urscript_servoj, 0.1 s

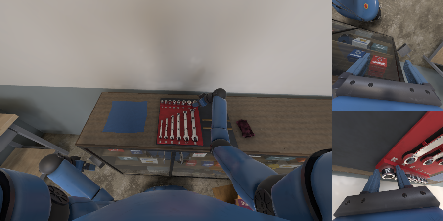R joints 14 29 74 27 -83 -52, 689 -257 1047, 43 37 -82, -65 76 0, 44. L joints 54 -8 123 6 -110 -52, 278 450 1003, 12 0 -99, 0 100 0, 94. Torso joints 825. Base. Camera 104 -3 1743, 60 -3 -80, -5 -100 0
servoj([0.2358, 0.5128, 1.2984, 0.4792, -1.4437, -0.9089]) # right
rq_move(135) # right
servoj([0.9407, -0.1421, 2.1448, 0.1043, -1.9281, -0.9040]) # left
rq_move(0) # left
set_torso([0.825])
set_base([0.000, 0.000, 0.0000])

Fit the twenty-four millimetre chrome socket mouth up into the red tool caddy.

servoj([0.2360, 0.5139, 1.2947, 0.4799, -1.4416, -0.9100]) # right
rq_move(122) # right
